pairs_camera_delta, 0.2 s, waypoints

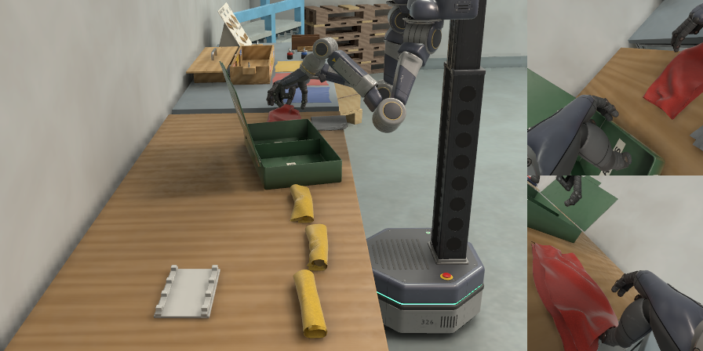R 58 -280 2423, -39 92 3, -69 -27 -67, 65, tips 15 7 124, 24 86 125, 7 87 125, -10 41 66, -21 39 59. L 98 -246 2086, -1 92 40, 93 15 -33, 64, tips 15 -7 125, 24 -86 125, 6 -86 125, -10 -40 66, -22 -39 59. Base. Camera 1542, -4 -92 -38

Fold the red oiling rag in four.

R: position x=+1 y=-1 z=-2 rotation rx=-0.4 ry=-2.9 rz=-0.8 grip=-1 thumb thumb_x=+0 thumb_y=+1 thumb_z=+0 index index_x=+0 index_y=+0 index_z=+0 middle middle_x=+0 middle_y=+0 middle_z=+0 ring ring_x=+0 ring_y=+0 ring_z=+0 little little_x=+0 little_y=+0 little_z=+0 | L: position x=+0 y=+0 z=+0 grip=-1 thumb thumb_x=+0 thumb_y=+0 thumb_z=+0 index index_x=+0 index_y=+0 index_z=+0 middle middle_x=+0 middle_y=+0 middle_z=+0 ring ring_x=+0 ring_y=+0 ring_z=+0 little little_x=+0 little_y=+0 little_z=+0 | base forward=+0 left=+0 turn_left=+0.0
